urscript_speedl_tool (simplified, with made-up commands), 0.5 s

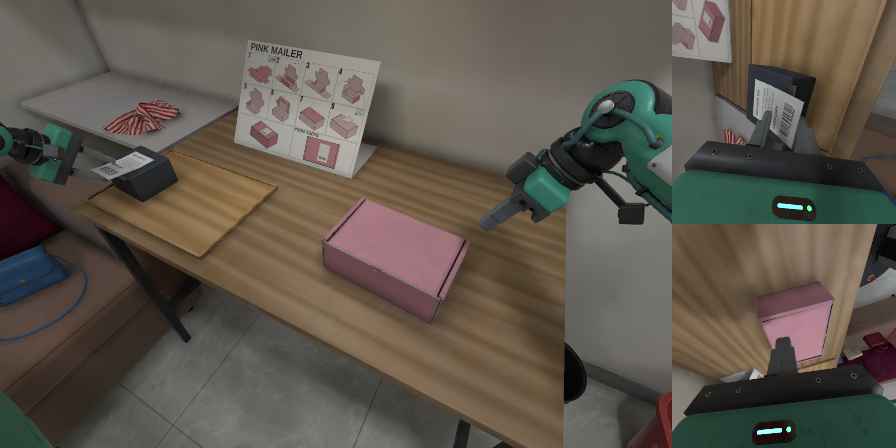R 247 351 364, -41 90 15, -55 -11 -83, 0. L -545 421 618, 36 74 57, -40 67 -62, 36. Base. Camera 523, 0 70 71, 100 0 0

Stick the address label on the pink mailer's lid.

right: speedl(in_tool([0.000, -0.001, 0.001, 0.00, 0.00, 0.00]), a=5)
right: rq_move(250)
left: speedl(in_tool([0.000, -0.011, -0.010, -0.01, 0.00, 0.00]), a=5)
left: rq_move(204)
set_base([0.000, 0.000, 0.000])
